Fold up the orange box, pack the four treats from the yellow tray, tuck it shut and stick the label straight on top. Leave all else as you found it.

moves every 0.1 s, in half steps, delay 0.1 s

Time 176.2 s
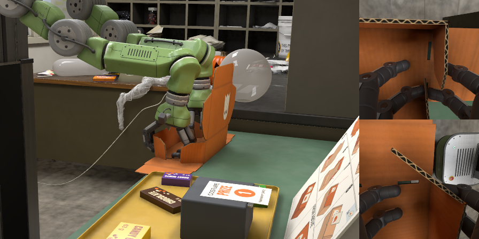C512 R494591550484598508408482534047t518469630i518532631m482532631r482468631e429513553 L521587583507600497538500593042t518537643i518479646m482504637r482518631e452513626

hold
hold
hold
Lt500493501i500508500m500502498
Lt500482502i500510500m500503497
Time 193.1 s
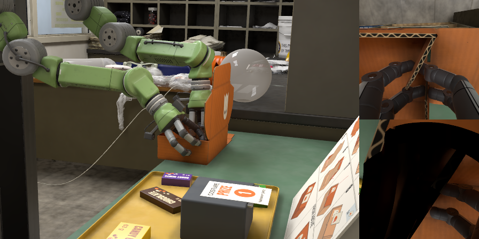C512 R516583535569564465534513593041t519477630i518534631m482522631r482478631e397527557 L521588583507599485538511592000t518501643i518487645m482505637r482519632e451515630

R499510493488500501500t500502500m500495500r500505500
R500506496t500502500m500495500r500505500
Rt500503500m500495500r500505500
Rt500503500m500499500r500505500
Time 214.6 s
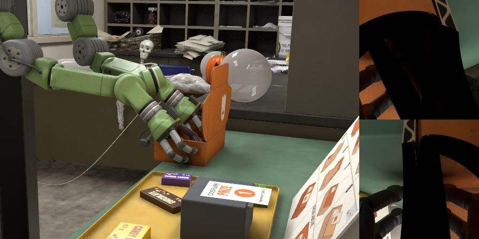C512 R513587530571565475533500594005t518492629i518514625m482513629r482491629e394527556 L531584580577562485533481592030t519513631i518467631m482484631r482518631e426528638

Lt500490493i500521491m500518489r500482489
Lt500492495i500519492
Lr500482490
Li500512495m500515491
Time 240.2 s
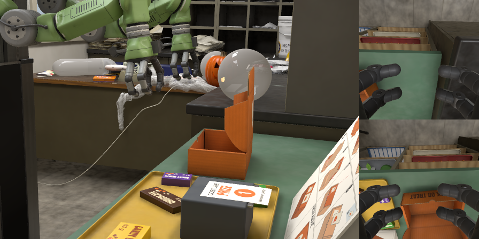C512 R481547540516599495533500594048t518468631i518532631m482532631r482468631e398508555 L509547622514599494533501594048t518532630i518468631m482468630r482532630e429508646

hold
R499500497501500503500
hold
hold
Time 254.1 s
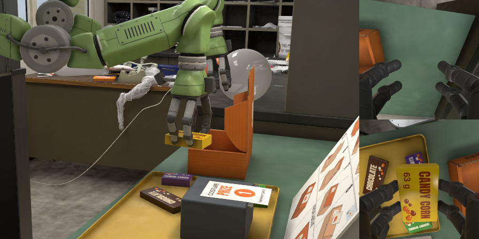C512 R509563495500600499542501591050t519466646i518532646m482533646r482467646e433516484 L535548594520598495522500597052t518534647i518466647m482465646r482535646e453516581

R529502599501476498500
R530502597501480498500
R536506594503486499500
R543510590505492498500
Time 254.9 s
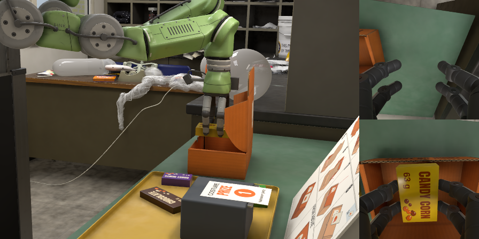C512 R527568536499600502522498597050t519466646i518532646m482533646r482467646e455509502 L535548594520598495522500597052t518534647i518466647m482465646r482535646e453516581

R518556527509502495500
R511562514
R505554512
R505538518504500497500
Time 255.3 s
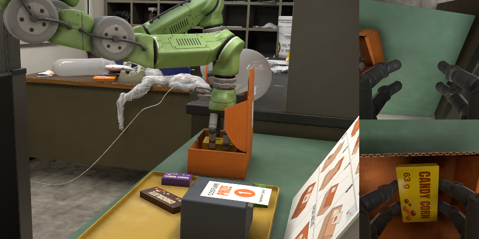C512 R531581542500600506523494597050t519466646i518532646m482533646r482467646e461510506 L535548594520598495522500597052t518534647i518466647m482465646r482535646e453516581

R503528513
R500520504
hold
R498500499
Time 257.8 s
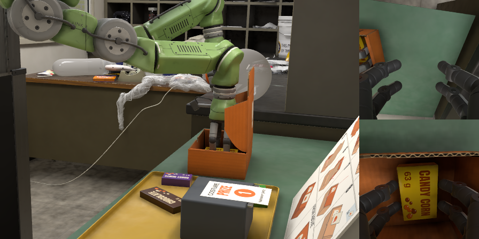C512 R532585544501600507523493597059t519462646i518537646m482537647r482463646e462512507 L535548594520598495523500597052t518534647i518466647m482465646r482535646e453516581

R480426468496500500500
R466420456493500501500
R451420454489500504500
R456440463491500505500
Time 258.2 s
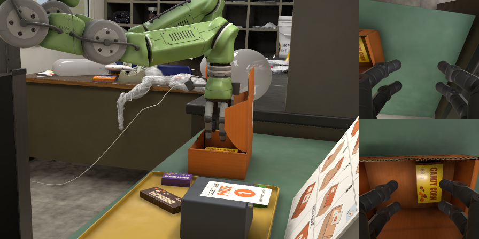C512 R527569538502600503523496597059t519462646i518537646m482538647r482463646e456512504 L535548594520598495523500597052t518534647i518466647m482465646r482535646e452516581

R478472482494500504500
hold
hold
hold
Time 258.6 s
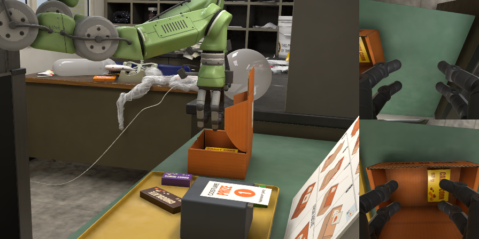C512 R523564534500600500523500597059t519462646i518537646m482538647r482463646e453511502 L535548594520598495522500597052t518534647i518466647m482465646r482535646e453516581

R477496460500512500500t500494500i500506500m500506500r500494500
R455494420499524497500t500489500i500512500m500511500r500488500
R447492405499528497500t500486500i500515500m500515500r500485500
R450492406499528497500
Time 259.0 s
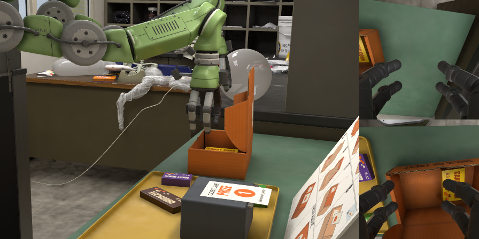C512 R517563524502600499534500594075t519454646i518545647m482545647r482455647e447513497 L535548594520598495523500597052t518534647i518466647m482465646r482535646e452516581

R461494407497530496500
R475496410496534498500t500498500
R507496412496542498500
R540494415495550497500
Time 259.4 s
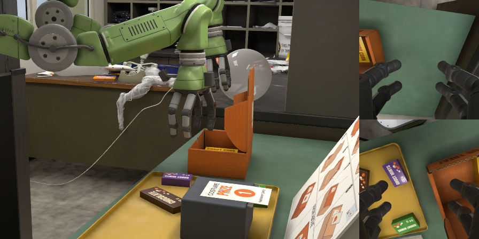C512 R510562503504600498556500583090t519447646i518553646m482553647r482447646e435515488 L535548594520598495523500597052t518534647i518466647m482465646r482535646e453516581

R555494416495552497500
R557494421495554496500
R557498443493558496500
R558504464491560496500
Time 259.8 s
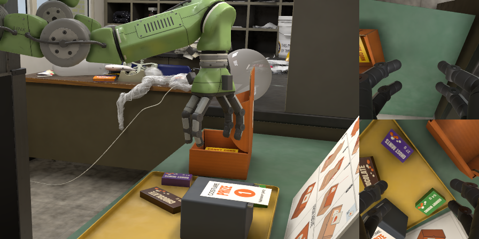C512 R523561486504600493584501554091t519447646i518553646m482553647r482447646e443512484 L535548594520598495523500597052t518534647i518466647m482465646r482535646e453516581

R559506475491562496500
R561506476491562496500
R561504476491562496500
R555504478491558496500
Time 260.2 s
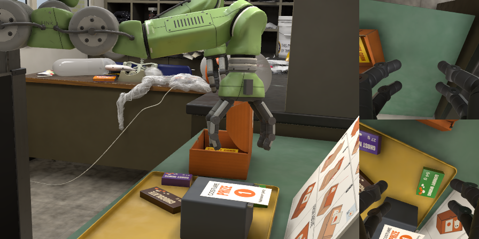C512 R536563480499599485600502510091t519447646i518553646m482553647r482447646e457506484 L535548594520598495522500597052t518534647i518466647m482465646r482535646e452516581

R534502485495536496500
hold
hold
R496496500499500497500
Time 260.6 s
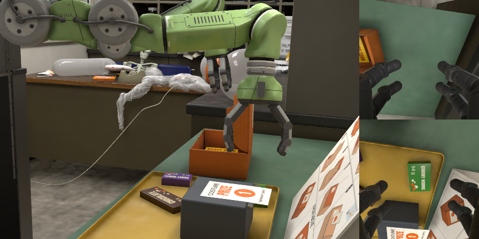C512 R542564477497598483599501487091t519447646i518553646m482553647r482447646e466501484 L535548594520598495523500597052t518534647i518466647m482465646r482535646e452516581

hold
hold
hold
R498500499
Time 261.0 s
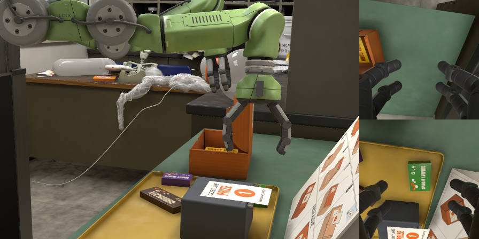C512 R542563477498598483599500487091t519447646i518553646m482553647r482447646e466501484 L535548594520598495522500597052t518534647i518466647m482465646r482535646e452516581

R498516495t500507500i500494500m500495500r500506500
R499544488
R502562487500502500500t500505500m500495500
R502566492i500494500m500495500r500506500
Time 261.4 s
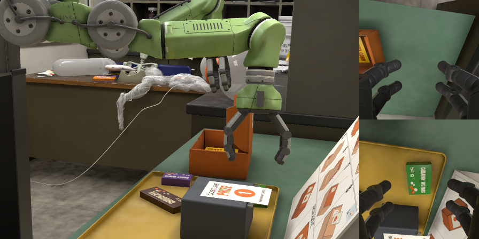C512 R542570476497598482599500487080t519453646i518549646m482550647r482452646e467503484 L535548594520598495523500597052t518534647i518466647m482465646r482535646e452516581

R499558497i500495500m500495500r500505500
R498540499t500501500i500495500m500495500r500505500
R496524500t500503500i500495500m500495500r500505500
R496516500t500503500i500495500m500495500r500505500
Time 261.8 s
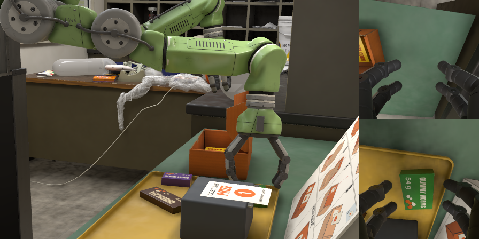C512 R543581475497598482599501486074t519454646i518543646m482544647r482457646e468507483 L535548594520598495523500597052t518534647i518466647m482465646r482535646e452516581

R496514498t500504500i500495500m500495500r500505500
R498514499t500505500i500495500m500495500r500505500
R498512499t500505500i500495500m500495500r500505500
R498510499t500505500i500495500m500495500r500505500
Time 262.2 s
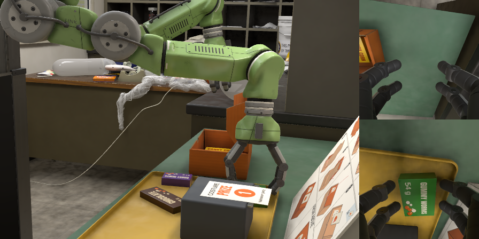C512 R543585475497598482599500486062t519459646i518537646m482538647r482463646e468508483 L535548594520598495522500597052t518534647i518466647m482465646r482535646e452516581

R498508499t500505500i500495500m500495500r500505500
Rt500505500i500495500m500495500r500499500
R496500498t500505500i500500501m500495500
Rt500500501i500499500m500499500r500501500
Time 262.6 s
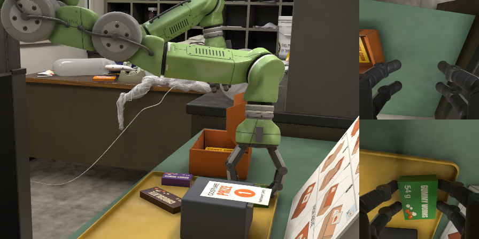C512 R543586475497598482599500486053t519464646i518533647m482534647r482465646e469508483 L535548594520598495523500597052t518534647i518466647m482465646r482535646e452516581

R496490498t500504500i500492499m500493499r500508499
R496470498t500509498i500485496m500487497r500515497
R498448499t500513497i500482496m500482496r500519496
R498432499i500483496
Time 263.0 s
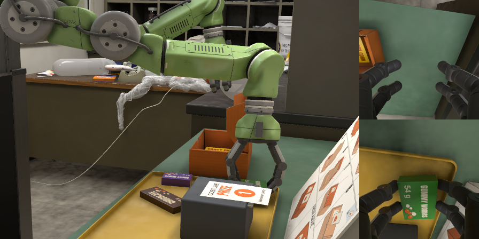C512 R543582475498598483599500486050t519465647i518532646m482532646r482466646e468508483 L535548594520598495523500597052t518534647i518466647m482465646r482535646e452516581

R497420501
R498410499
R496428498
R498464499
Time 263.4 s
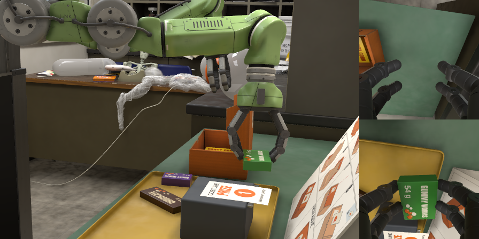C512 R543565475498598482599499487050t519466646i518532646m482532646r482466646e466502483 L535548594520598495522500597052t518534647i518466647m482465646r482535646e452516581

R498490499
hold
hold
R471498513500474500500
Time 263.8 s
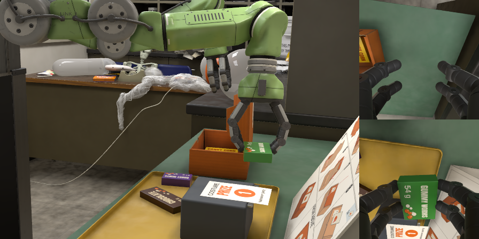C512 R543562475497598483599500486050t519466646i518532646m482532646r482466646e467500483 L535548594520598495523500597052t518534647i518466647m482465646r482535646e452516581

R447496527500448500500
R436496531500440500500
R438496532500440500500
R440498531499440502500
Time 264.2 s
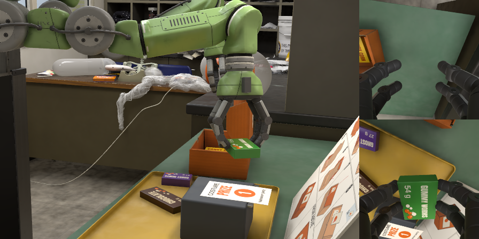C512 R533562481505598483597499523050t519466646i518532646m482532646r482466646e455506485 L535548594520598495523500597052t518534647i518466647m482465646r482535646e452516581

R442498532501438503500
R440500531501438503500
R440502531499438502500
R440502531499440502500
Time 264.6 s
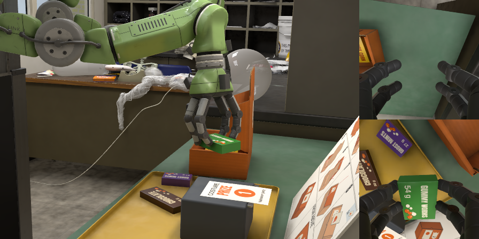C512 R520562488512598486577500564050t519466646i518532646m482532646r482466646e439512486 L535548594520598495523500597052t518534647i518466647m482465646r482535646e453516581

R439502533502440501500
R447502539502444501500
R463502549499450502500
R492502570499462502500
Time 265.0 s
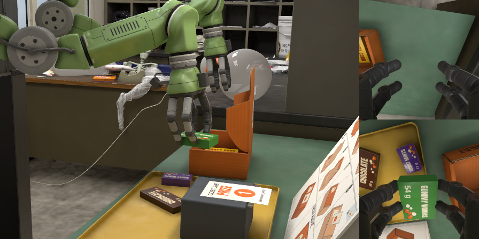C512 R509562496516598492542500591050t519466646i518532646m482532646r482466646e426517485 L535548594520598495523500597052t518534647i518466647m482465646r482535646e453516581

R516504590501476503500
R529504599502482501500
R536506595500484500500
R552512584498490499500
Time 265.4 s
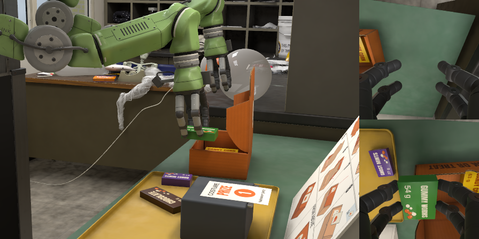C512 R513564516516599495524501597050t519466646i518532646m482532646r482466646e431516490 L535548594520598495523500597052t518534647i518466647m482465646r482535646e453516581

R565520568498498499500
R558532546496500500500
R541544525496500500500
R522558504496500498500
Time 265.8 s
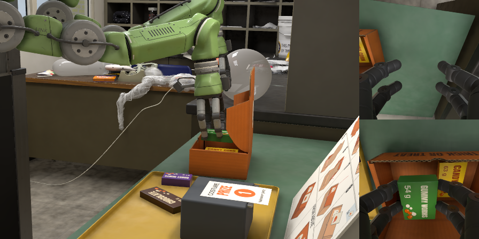C512 R526570529515599492521505598050t519466646i518532646m482532646r482466646e446513500 L535548594520598495522500597052t518534647i518466647m482465646r482535646e453516581

R506564487496500498500
R496554476
R493540474
R494528481
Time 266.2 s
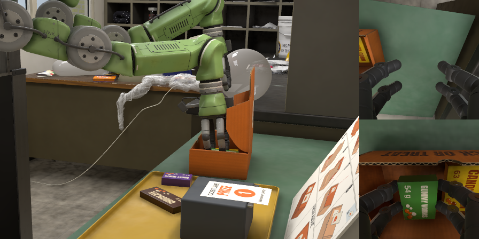C512 R528582527515598489521507597050t519466646i518532646m482532646r482466646e449516501 L535548594520598495523500597052t518534647i518466647m482465646r482535646e452516581

R495522491
R499510497
hold
hold
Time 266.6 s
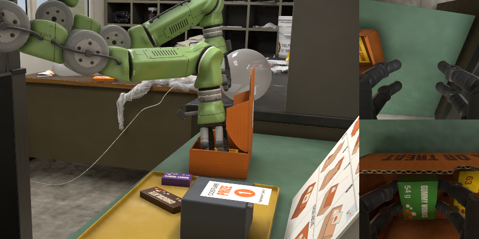C512 R527586525515598490521507598050t519466646i518532646m482532646r482466646e448518500 L535548594520598495523500597052t518534647i518466647m482465646r482535646e453516581

R498498499500500500500
hold
hold
hold
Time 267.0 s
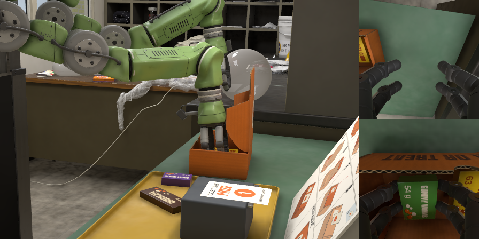C512 R527586525515598490521506598050t519466646i518532646m482532646r482466646e448518500 L535548594520598495523500597052t518534647i518466647m482465646r482535646e453516581

R498498499500500500500
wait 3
Rt500508499i500488498m500488498r500512498
Rt500502500i500496500m500497500r500504500
Rt500499500i500501500m500501500r500499500
Rt500499500i500501500m500501500r500499500
Rt500498500i500502500m500502500r500498500
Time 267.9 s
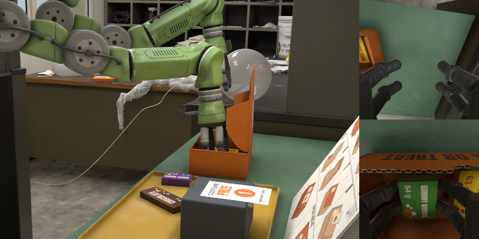C512 R527586525515598490521506598053t519464647i518533647m482534647r482465647e448518500 L535548594520598495523500597052t518534647i518466647m482465646r482535646e453516581

Rt500498500i500502500m500502500r500498500
Rt500498500i500503500m500502500r500498500
hold
R496496498i500503500
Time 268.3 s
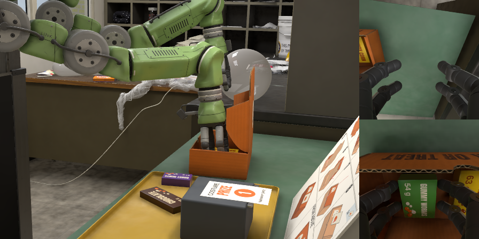C512 R527586525515598490521506598057t519462647i518535647m482536647r482463647e448518500 L535548594520598495523500597052t518534647i518466647m482465646r482535646e453516581

R496482498498502499500
R497462501i500503500m500502500
R495442515501500498500i500502500
R489426530505500498500i500501500
